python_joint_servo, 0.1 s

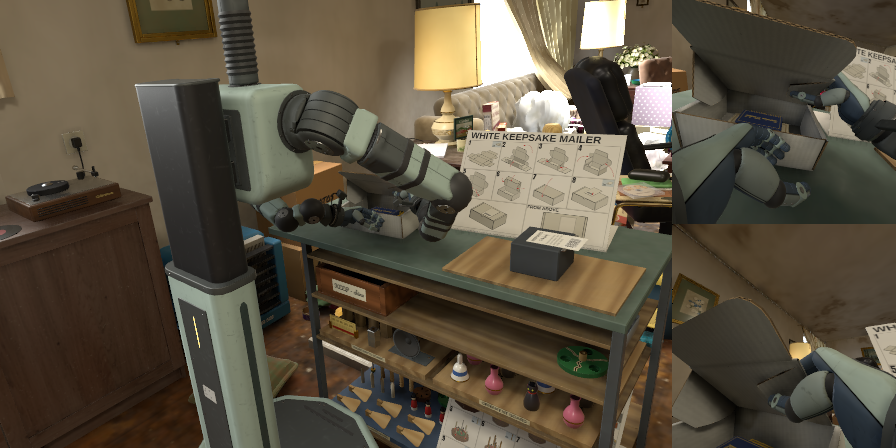R joints 51 34 79 75 -45 -22 -65, 540 -15 848, 16 95 -26, 73 7 68, 5, tips 9 28 103, 14 44 103, 3 47 104, -10 51 101. L joints 39 29 74 108 -58 45 -75, 435 -25 770, 39 -79 -48, -90 -44 1, 44, tips 13 -11 104, 18 -68 105, 3 -67 105, -11 -68 102. Torso joints 699. Base. Camera -615 -872 1283, 67 65 -35, 67 -74 -9
right.servo_j([0.887, 0.588, 1.386, 1.300, -0.789, -0.383, -1.138])
right.gripper.move(0.005)
right.move_thumb(0.009, 0.028, 0.103)
right.move_index(0.014, 0.044, 0.103)
right.move_middle(0.003, 0.047, 0.104)
right.move_ring(-0.010, 0.051, 0.101)
left.servo_j([0.672, 0.509, 1.297, 1.892, -1.014, 0.782, -1.301])
left.gripper.move(0.044)
left.move_thumb(0.013, -0.011, 0.104)
left.move_index(0.018, -0.068, 0.105)
left.move_middle(0.003, -0.067, 0.105)
left.move_ring(-0.011, -0.068, 0.102)
torso.move(0.699)
base.move(0.000, 0.000, 0.000)

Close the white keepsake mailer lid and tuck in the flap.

right.servo_j([0.944, 0.623, 1.375, 1.375, -0.696, -0.301, -1.076])
right.gripper.move(0.000)
right.move_thumb(0.017, 0.048, 0.095)
right.move_index(0.016, 0.031, 0.097)
right.move_middle(0.004, 0.036, 0.098)
right.move_ring(-0.010, 0.050, 0.101)
left.servo_j([0.678, 0.513, 1.299, 1.892, -0.999, 0.779, -1.289])
left.gripper.move(0.045)
left.move_index(0.018, -0.067, 0.105)
left.move_middle(0.004, -0.070, 0.105)
